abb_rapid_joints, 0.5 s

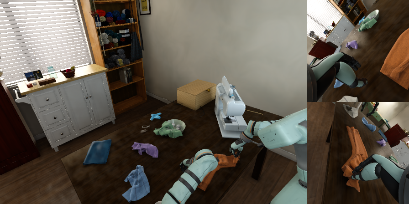R joints 70 74 -40 132 104 -83 41, 473 -152 59, -7 -9 -99, 57 82 -11, 0, tips 13 34 106, 18 44 106, 2 40 106. L joints 76 68 -33 136 107 -132 125, 509 189 119, 0 1 -100, -100 -9 0, 35, tips 13 -16 104, 18 -63 106, 3 -63 105. Torso joints 77. Base. Camera 84 600 845, 77 -44 -47, -54 -84 -8
T_ROB_R: MoveAbsJ [70.4,74.3,-39.5,131.5,103.6,-82.7,40.9], vmax, fine, tool0;
T_ROB_R: g_MoveTo 0.0;
T_ROB_R: Set_thumb [12.5,34.0,105.7];
T_ROB_R: Set_index [18.0,43.6,105.7];
T_ROB_R: Set_middle [2.1,40.5,105.6];
T_ROB_L: MoveAbsJ [76.4,67.9,-33.2,136.2,106.5,-131.9,125.3], vmax, fine, tool0;
T_ROB_L: g_MoveTo 35.1;
T_ROB_L: Set_thumb [12.7,-15.6,104.3];
T_ROB_L: Set_index [17.8,-63.2,105.7];
T_ROB_L: Set_middle [3.3,-63.3,105.2];
Set_torso [77.0];
Set_base [0.0,0.0,0.0];

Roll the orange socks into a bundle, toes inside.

T_ROB_R: MoveAbsJ [75.0,71.9,-42.0,129.3,106.0,-86.4,43.4], vmax, fine, tool0;
T_ROB_R: Set_thumb [14.5,52.5,98.9];
T_ROB_R: Set_index [17.0,33.7,101.9];
T_ROB_R: Set_middle [3.8,34.8,103.1];
T_ROB_L: MoveAbsJ [76.2,67.9,-33.1,136.2,106.5,-131.8,125.2], vmax, fine, tool0;
T_ROB_L: Set_thumb [12.6,-15.7,104.3];
T_ROB_L: Set_index [17.9,-63.8,105.1];
T_ROB_L: Set_middle [3.3,-63.8,105.1];
Set_base [0.2,0.0,0.0];
